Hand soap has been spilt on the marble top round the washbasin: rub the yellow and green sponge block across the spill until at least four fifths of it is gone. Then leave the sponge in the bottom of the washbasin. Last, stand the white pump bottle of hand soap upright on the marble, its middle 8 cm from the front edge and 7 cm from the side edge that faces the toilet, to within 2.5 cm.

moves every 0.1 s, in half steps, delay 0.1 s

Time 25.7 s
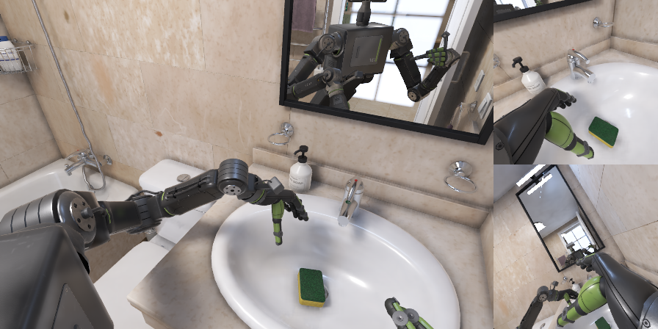C534 R524582283454514588577458548096t515488623i521606624m504606625r487607622l472604602e493647200 L526636379534590471437499423094t515508624i521399626m504399625r488398622l472399604e429633387

L488468526496464495500
L490474528496464495500
L491480529496462495500
L495484531498462494500
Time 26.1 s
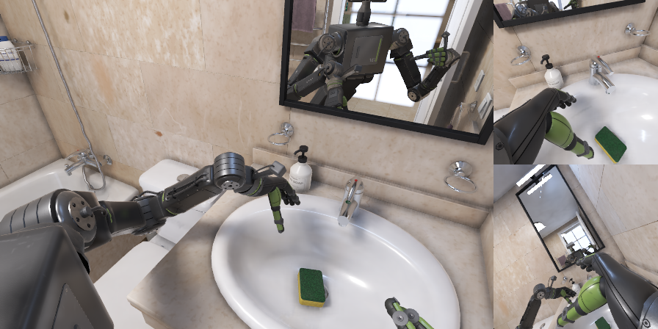C534 R524582283454514588577458548096t515488623i521606624m504606625r487607622l472604602e493647200 L524631385544587479460498408094t515508624i521399626m504399625r488398622l472399604e432633387

L498488534498464494500
L499492538498464494500
L500496540499464493500
L502502538499464493500
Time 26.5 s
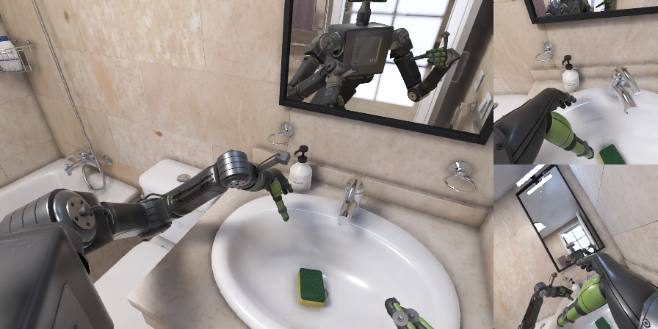C534 R524582283454514588577458548096t515488623i521606624m504606625r487607622l472604602e493647200 L524629393551585489483497401094t515508624i521399626m504399625r488398622l472399604e435634385

L503504540499462493500
L504504541501462492500
L504504541502464493500
L504504541502464493500
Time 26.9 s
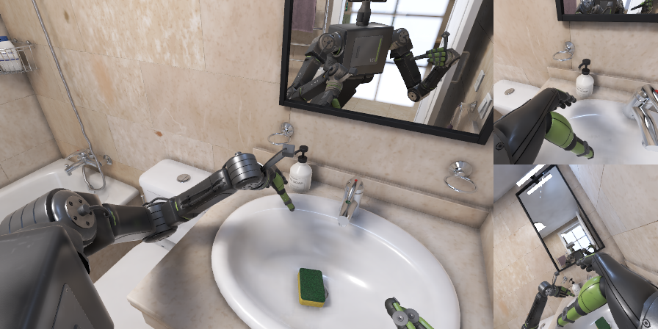C534 R524582283454514588577458548096t515488623i521606624m504606625r487607622l472604602e493647200 L526630404557582506514497401094t515508624i521399626m504399625r488398622l472399604e440636383

L504504541501464492500
L504504541502462490500
L506504543503462492500
L506504543505464493500e530492495
